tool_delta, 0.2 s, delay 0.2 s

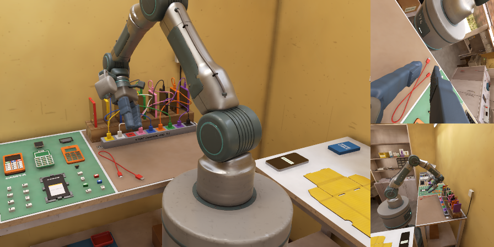R -171 477 1101, 29 69 -66, -48 -49 -73, 25. Base. Camera 622, 1 39 92, 100 -3 0

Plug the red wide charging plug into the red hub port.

R497510560500524526500 B500500500
